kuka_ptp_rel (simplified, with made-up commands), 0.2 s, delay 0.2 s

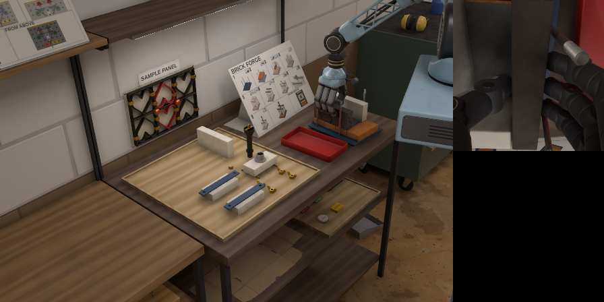R joints 83 82 49 86 -76 50 -71, 509 -566 113, 1 1 -100, 42 91 1, 30, tips 0 -28 176, 30 25 178, 0 25 178, -30 25 178. Torso joints 856. Base. Camera 59 1307 1052, 38 -77 -51, -91 -42 -5

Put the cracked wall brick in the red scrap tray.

PTP_REL {A1 -0.01, A2 -0.02, A3 -0.01, A4 0.04, A5 -0.02, A6 -0.01, A7 0.05}
GRIP(11.8)
SET_thumb({thumb_x 0.0, thumb_y 19.9, thumb_z -7.9})
SET_index({index_x 0.0, index_y -9.6, index_z -2.9})
SET_middle({middle_x 0.0, middle_y -9.5, middle_z -2.9})
SET_ring({ring_x 0.0, ring_y -9.5, ring_z -2.9})
